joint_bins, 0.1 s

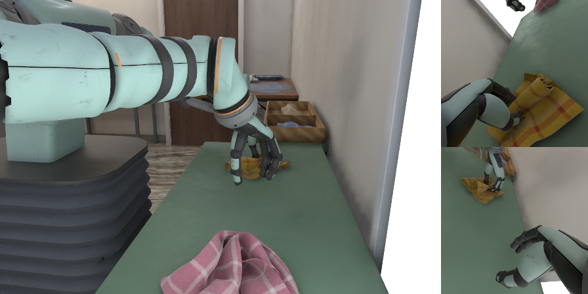R joints 64 68 -58 122 86 -67 43, 459 -146 89, -4 -4 -100, 70 71 -6, 46, tips 13 10 104, 18 69 105, 3 69 105. L joints 50 58 -55 118 65 -65 48, 463 130 13, 0 -1 -100, -76 65 -1, 4, tips 13 -34 102, 18 -50 104, 3 -52 104. Torso joints 224. Base. Camera 489 -668 297, -15 95 -29, 99 15 -1

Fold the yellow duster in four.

128 128 128 128 128 128 128 145 128 128 128 128 128 128 128 128 128 129 130 129 130 130 127 129 0 128 128 128 128 128 128 128 128 128 128 128 128 128
